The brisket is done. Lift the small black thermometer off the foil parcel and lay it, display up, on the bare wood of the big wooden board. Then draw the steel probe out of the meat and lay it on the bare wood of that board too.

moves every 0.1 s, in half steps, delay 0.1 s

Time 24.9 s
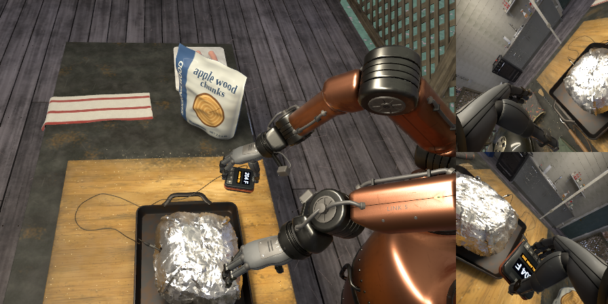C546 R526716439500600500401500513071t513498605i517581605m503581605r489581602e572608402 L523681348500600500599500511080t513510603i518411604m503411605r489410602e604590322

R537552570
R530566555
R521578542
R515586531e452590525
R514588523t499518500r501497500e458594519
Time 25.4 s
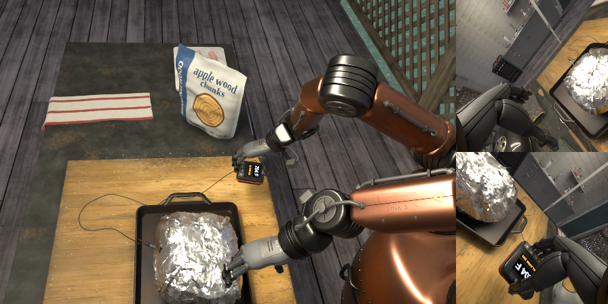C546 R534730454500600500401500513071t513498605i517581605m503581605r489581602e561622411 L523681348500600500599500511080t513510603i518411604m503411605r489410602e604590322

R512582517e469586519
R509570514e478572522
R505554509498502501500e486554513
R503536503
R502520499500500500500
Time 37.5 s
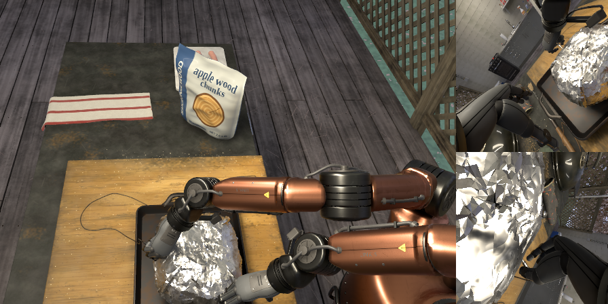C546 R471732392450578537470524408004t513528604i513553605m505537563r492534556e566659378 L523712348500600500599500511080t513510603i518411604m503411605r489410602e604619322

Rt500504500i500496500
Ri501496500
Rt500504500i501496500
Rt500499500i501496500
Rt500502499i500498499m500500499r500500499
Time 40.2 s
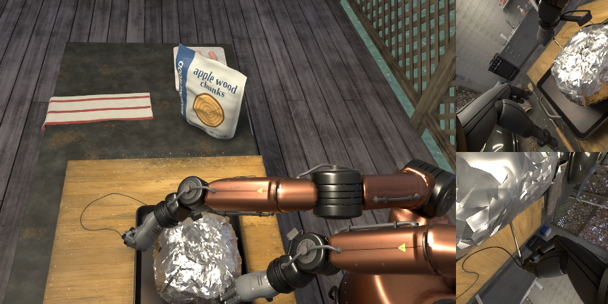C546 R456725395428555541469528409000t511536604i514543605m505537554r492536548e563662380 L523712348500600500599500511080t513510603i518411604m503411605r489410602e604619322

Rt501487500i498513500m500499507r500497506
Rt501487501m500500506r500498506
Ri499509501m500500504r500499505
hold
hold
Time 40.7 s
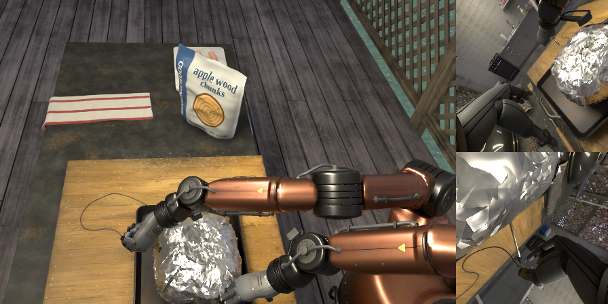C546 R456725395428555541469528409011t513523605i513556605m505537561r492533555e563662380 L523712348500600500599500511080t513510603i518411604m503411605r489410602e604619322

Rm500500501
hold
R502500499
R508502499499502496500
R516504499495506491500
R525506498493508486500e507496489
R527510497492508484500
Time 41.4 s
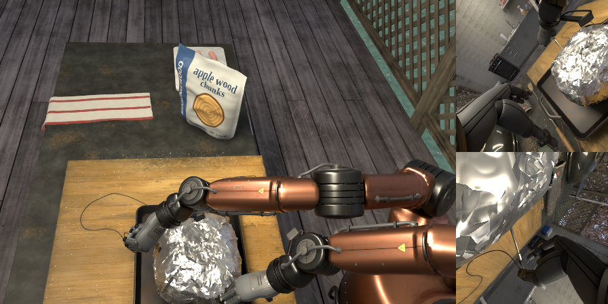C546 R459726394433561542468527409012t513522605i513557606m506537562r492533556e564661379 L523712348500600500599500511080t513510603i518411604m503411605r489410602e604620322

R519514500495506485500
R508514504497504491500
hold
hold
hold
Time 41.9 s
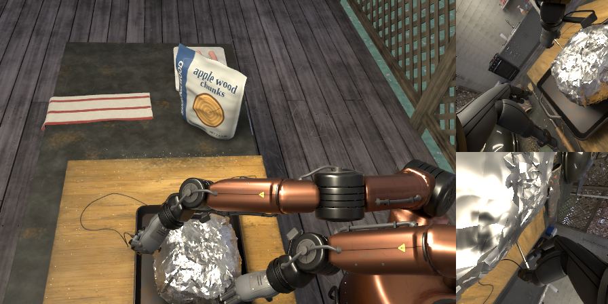C546 R462729394439567542467526410012t513522605i513557606m506537562r492533556e564662379 L523712348500600500599500511080t513510603i518411604m503411605r489410602e604620322

Rt500506500i500494500
hold
Rt500506500i501494500
Rt500506500i501494500
Rt500505500i501494500
Rt500506500i501494500
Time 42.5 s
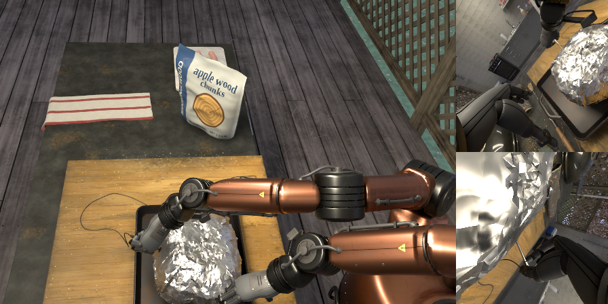C546 R462729394439567542467526410000t513530605i514548606m506537562r492533556e564662379 L523712348500600500599500511080t513510603i518411604m503411605r489410602e604620322

Ri501495500
Rt500504498i500495498m500500499r500500499
Ri500496498m500500498r500500498
Rt500503498
Rt500503499i500497499m500500498r500500498
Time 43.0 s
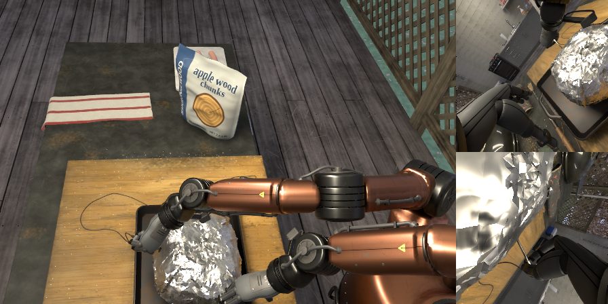C546 R462729395439567542467526410000t513533604i514544605m506537561r492533554e564662379 L523712348500600500599500511080t513510603i518411604m503411605r489410602e604620322

Rr500501498
hold
Rm500500499
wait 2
R502496499t500501500i500498500
R504496499t500501500i500499500
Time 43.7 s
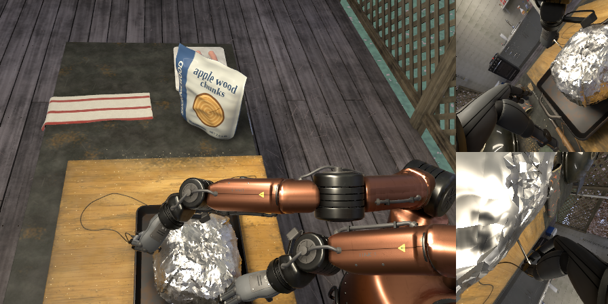C546 R462729394439567542467526410000t513533604i514545606m506537559r492534552e564662379 L523712348500600500599500511080t513510603i518411604m503411605r489410602e604620322

Rt500498500i500502500
Rt500496499i500504499
Rt500491500i499510499m500500501r500500501
Ri499510499m500500502r500500502
Rt500495500i499506500
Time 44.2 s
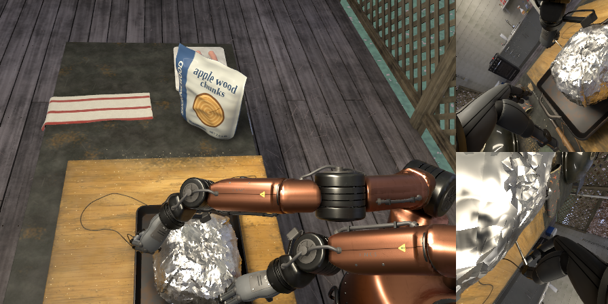C546 R462729394439567542467526409007t513525604i513553605m506537560r492534553e565661379 L523712348500600500599500511080t513510603i518411604m503411605r489410602e604620322

Rm500500502r500499502
hold
R508502499
R516504499499500498500
R514502497
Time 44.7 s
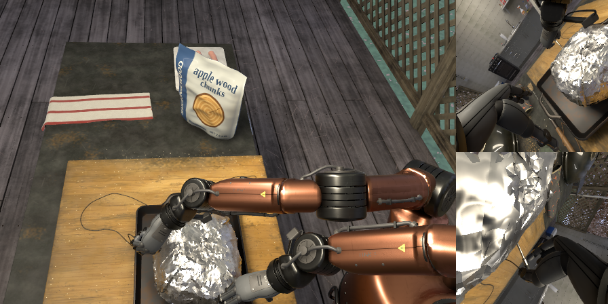C546 R464730394439567542467526409009t513524604i513555605m506537562r492533555e565660378 L523712348500600500599500511080t513510603i518411604m503411605r489410602e604620322

hold
hold
hold
Rt500504500i500496500
hold
hold
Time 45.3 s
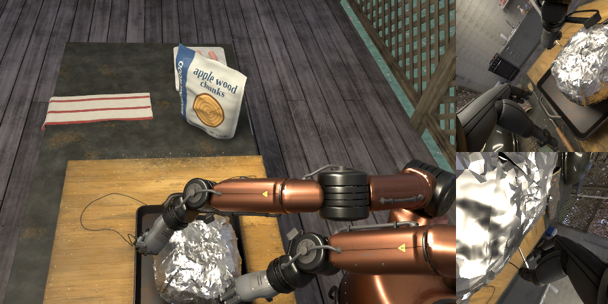C546 R465730394439567542467526409006t513526604i513552605m506537562r492533555e566660378 L523712348500600500599500511080t513510603i518411604m503411605r489410602e604620322

Rt500503500i501496500
Ri501496500
Rt500503500i501496500
Ri500496500
Rt500503500
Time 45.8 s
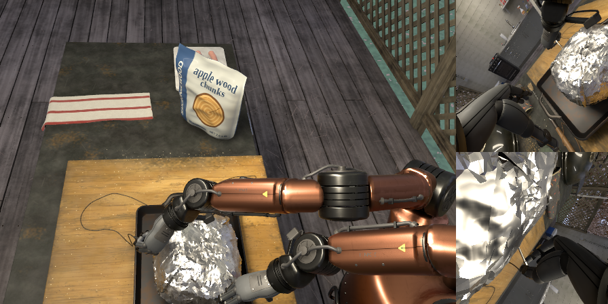C546 R464730394439568542467526409000t513530604i514548605m506537562r492533555e566660378 L523712348500600500599500511080t513510603i518411604m503411605r489410602e604620322

Rt500503500i500501500
Rt500501500i501497499
Rm500500499r500501499
Rt500501499i500495499m500500498r500501498
Rt500502499i500496499
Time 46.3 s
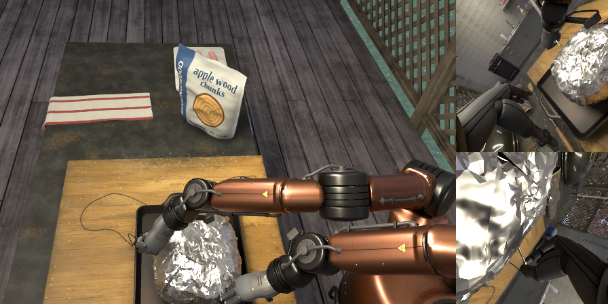C546 R464730394439568542467526409000t513530604i514547605m506537561r492534554e566660378 L523712348500600500599500511080t513510603i518411604m503411605r489410602e604620322

Rm500500498
Rr500500499
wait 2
R498498501t500507498i501494498
R496496499t501511497i502489496m500500498r500500498
R490494501t501514495i502486494m500500497
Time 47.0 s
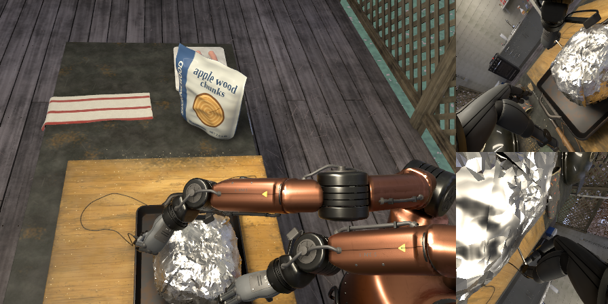C546 R464730394439568542467526409000t513531604i514546605m506537559r492534552e565660378 L523712348500600500599500511080t513510603i518411604m503411605r489410602e604620322

R484492503501500502500r500500498
R479492507502500506500m500500497r500500498
R477490506503498509500r500500498
R477488506506498513500m500500498r500501498
R479488505506498513500
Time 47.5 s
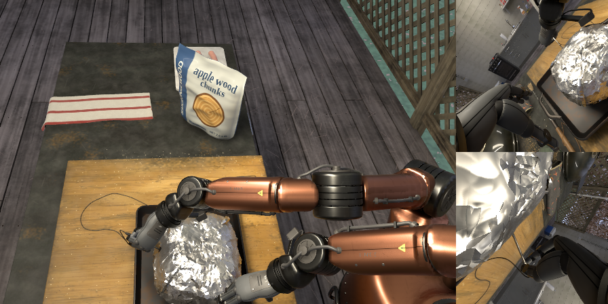C546 R459727395436564543466527410000t513531604i514546605m506537555r492534549e564662380 L523712348500600500599500511080t513510603i518411604m503411605r489410602e604620322

R482492504506498511500m500501498r500501498
R486494503505498509500
R492496503504498505500
hold
hold
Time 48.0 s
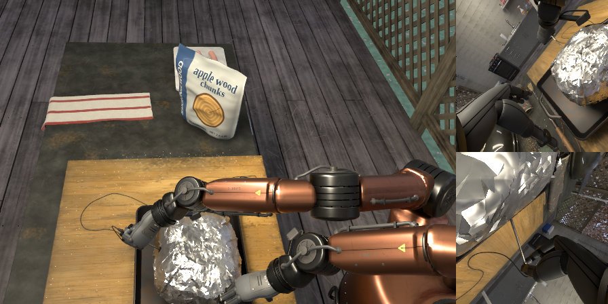C546 R455725396430556545466528410000t513531604i514546605m506538553r492536547e563664381 L523712348500600500599500511080t513510603i518411604m503411605r489410602e604620322

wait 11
R494496502505500507500
R486492503508498512500
R479488505510498516500
R473484507512496521500
R473476507510496524500t502511496i502489496r500501500
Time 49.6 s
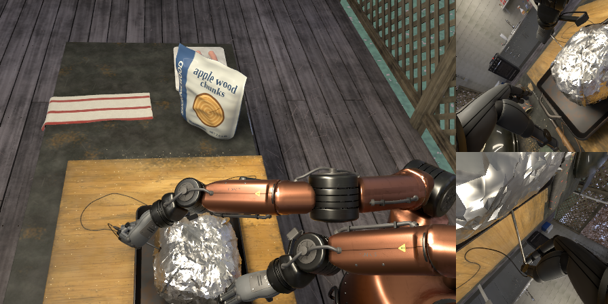C546 R451723397425547547464530412000t513531604i514546605m506538553r492536547e562666380 L523712348500600500599500511080t513510603i518411604m503411605r489410602e604620322

R477470508508496523500t502507498i501494498
R485460518505498513500t502505498i501495498
R491452529502500506500m500500501r500499501
R497450546499500503500t500506498i501494498
R499458559496500501500
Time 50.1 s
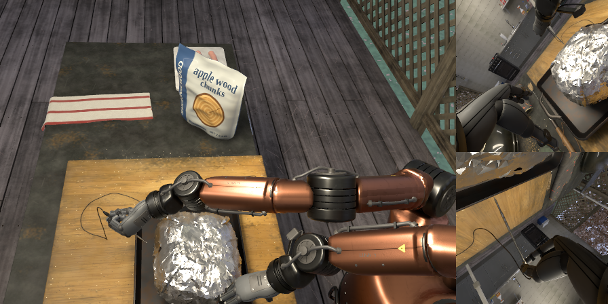C546 R446713403419534547462530413000t514531604i514546605m506538553r492536547e562663383 L523712348500600500599500511080t513510603i518411604m503411605r489410602e604620322

R500476574496500501500e490490537
R499490583495500504500i501493498e487500541
R502496590495500504500e487502547
R506496591494500502500t501507498i501492497
R518500589492502503500
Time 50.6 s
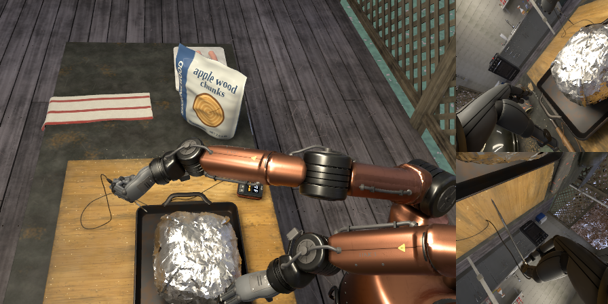C546 R446708422418534546461526412000t513531604i514546606m506538554r492535548e559662393 L523712348500600500599500511080t513510603i518411604m503411605r489410602e604619322

R528502588493502505500t501508498r500501499
R544508584495500504500m500500499
R559512579494500502500t501509497i501492497
R573516570492500503500e507480521
R581520563494500502500
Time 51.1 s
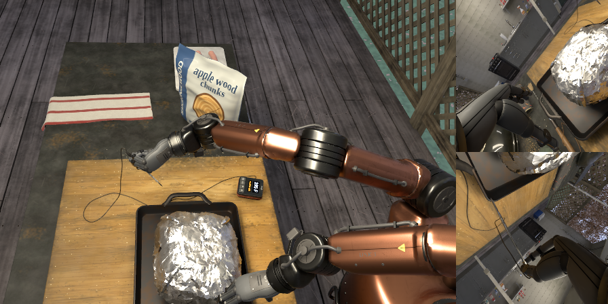C546 R458710447417534544460519410000t513531604i514546605m506538553r492536547e559657405 L523712348500600500599500511080t513510603i518411604m503411605r489410602e604620322

R584520560495500504500i502491497
R583522558495500504500t501510496i502490496
R586522559494500502500
R584520560494502502500t501510497i501489496e504494537
R578520555494502502500i501490496e502500535
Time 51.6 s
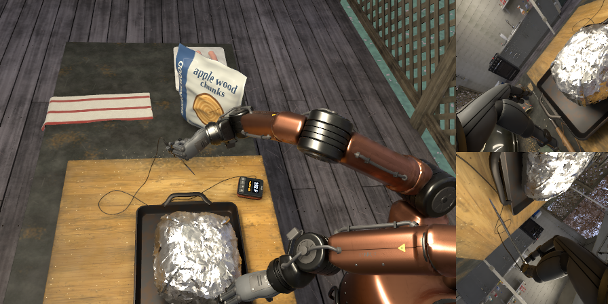C546 R482716464416534543459513410000t513531604i514546605m506538553r492536547e561653414 L523712348500600500599500511080t513510603i518411604m503411605r489410602e604620322

R569518548494500502500e500504538
R553512537
R536508524498500501500
R517504511
hold
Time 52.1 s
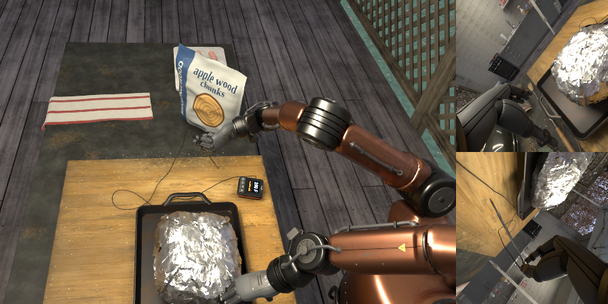C546 R496720474416534542458509410000t513531604i514546605m506538553r492536547e561653421 L523712348500600500599500511080t513510603i518411604m503411605r489410602e604620322

R500500500
hold
hold
R501510502496496499500
R501524502492492501500
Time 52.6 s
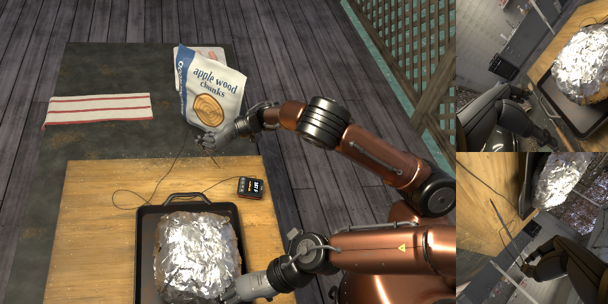C546 R496721474416534542459509409000t513531604i514546605m506538553r492536547e561654422 L523712348500600500599500511080t513510603i518411604m503411605r489410602e604620322

R501540502489488499500
R499550503486486496500
R491550505485490486500
R484544508488496477500
R477538508490498470500
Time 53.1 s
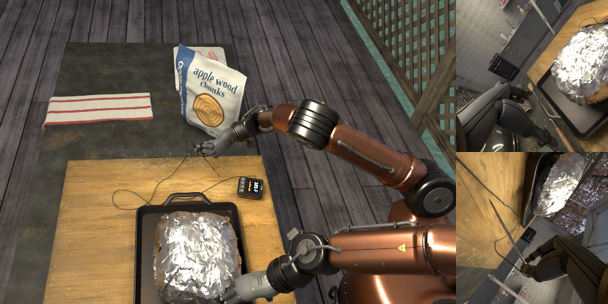C546 R495733475415544529468500405000t513531604i514546605m506538553r492536547e558664430 L523712349500600500599500511080t513510603i518411604m503411605r489410602e604620322

R473536507489500468500
R475534508489500468500
R477534508489500468500
R480534509489500468500
R481534507490500470500
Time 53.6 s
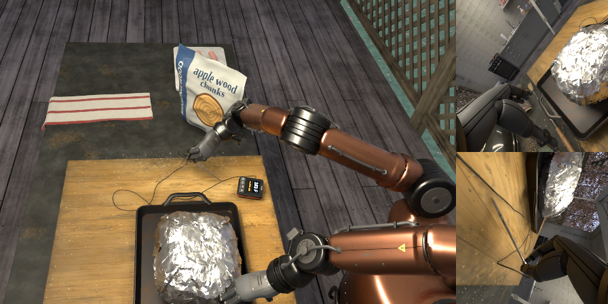C546 R489744477432570522469500405000t513531604i514546605m506538553r492536547e557674434 L523712348500600500599500511080t513510603i518411604m503411605r489410602e604620322

R485534505490500472500
R489530504491502474500
R492526503492502477500
R494522502493500481500
R496516501495500485500
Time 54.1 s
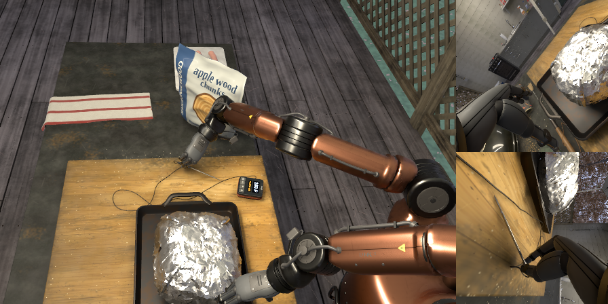C546 R486753478452587516468500405000t513531604i514546605m506538553r492536547e557686442 L523712348500600500599500511080t513510603i518411604m503411605r489410602e604620322

R498512501496500489500
hold
R500502500
Rt501511496i502487495
hold
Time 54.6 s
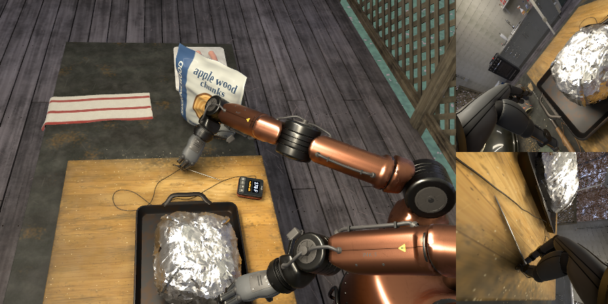C546 R485755478458590514468500405000t513531604i514546605m506538553r492536547e558689444 L523712348500600500599500511080t513510603i518411604m503411605r489410602e604620322

Ri502488495
R500502500t501505498i501494497m500500502r500499502
R500504500t501495500i500506500m500499503r500498505
Rt500488500i499513500m499499508r500499506
Rt500487501i499514501m500499504r500499505
